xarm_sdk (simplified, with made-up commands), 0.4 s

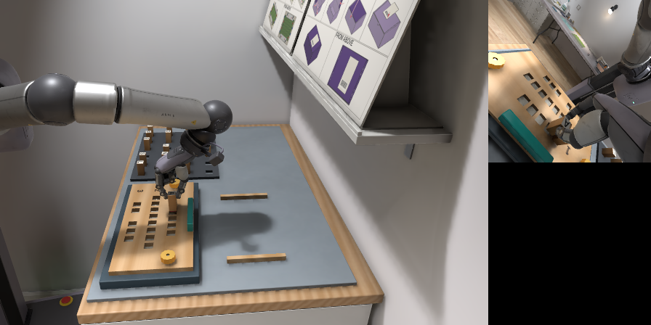R 453 -327 87, -1 1 -100, -99 16 1, 5, tips 13 27 104, 13 51 105, 6 38 52, -8 36 47. Base. Camera 389 -1061 552, 26 84 -47, 96 -28 3
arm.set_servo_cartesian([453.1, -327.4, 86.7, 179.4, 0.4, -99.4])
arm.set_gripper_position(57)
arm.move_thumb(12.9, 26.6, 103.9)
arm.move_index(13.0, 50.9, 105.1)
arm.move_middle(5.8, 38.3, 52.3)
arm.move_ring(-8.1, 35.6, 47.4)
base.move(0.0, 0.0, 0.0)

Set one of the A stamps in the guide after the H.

arm.set_servo_cartesian([452.8, -327.2, 74.9, 179.1, 0.8, -98.8])
arm.set_gripper_position(0)
arm.move_thumb(14.5, 39.7, 99.8)
arm.move_index(15.1, 38.1, 101.0)
arm.move_middle(5.8, 37.8, 53.0)
arm.move_ring(-8.1, 35.3, 47.6)
